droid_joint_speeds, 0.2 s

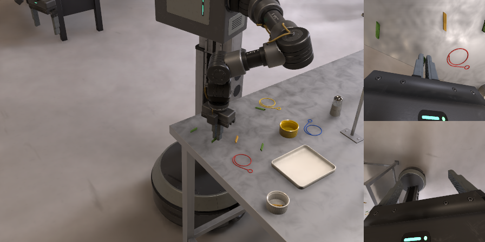R joints 133 38 -132 94 -75 32 138, 538 -374 303, 0 0 -100, 0 -100 0, 110. L joints 93 55 -112 118 -72 -7 -29, 429 364 58, 0 0 -100, 1 100 0, 7. Torso joints 779. Base. Camera 1487 1059 1087, -62 -50 -61, -62 78 -1

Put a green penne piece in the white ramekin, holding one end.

[-0.02, 0.00, 0.00, 0.00, 0.01, -0.01, 0.00, 0.00, 0.11, 0.01, -0.10, 0.00, 0.04, 0.05, -0.02, 0.94, 0.008, 0.000, 0.000, 0.00]
